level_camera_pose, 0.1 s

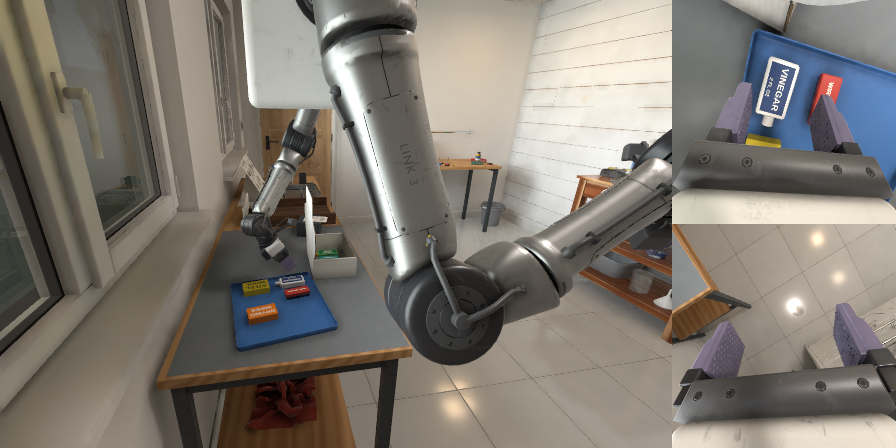R 437 193 458, 21 79 58, 97 -11 -20, 94. L -160 502 972, 50 84 23, 44 -1 -90, 61. Base. Camera 605, 1 35 94, 100 -2 0
R609548365521579558597489480094 L460626493550584523544499410061 B500500500

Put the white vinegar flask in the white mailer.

L458629494552584517532500405061
